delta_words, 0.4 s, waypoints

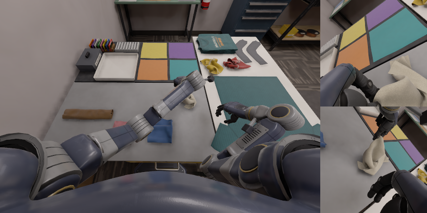R 325 527 235, 0 100 0, -50 0 87, 31, tips 15 24 124, 24 70 125, 6 70 125, -10 40 66, -21 39 59. L 135 549 434, 0 100 0, 20 0 -98, 0, tips 15 -37 125, 26 -48 125, 8 -49 126, -10 -43 56, -22 -42 51. Base. Head 0 60. Camera 1430, 0 87 50, 100 0 0

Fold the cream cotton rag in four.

R right 0 close 1t500500500i500500500m500500500r500500500l501500500 L left 21 up 24 away 2 ccw 1t502473489i495510495m496512493r500500500l501501501 B500500500 E501500
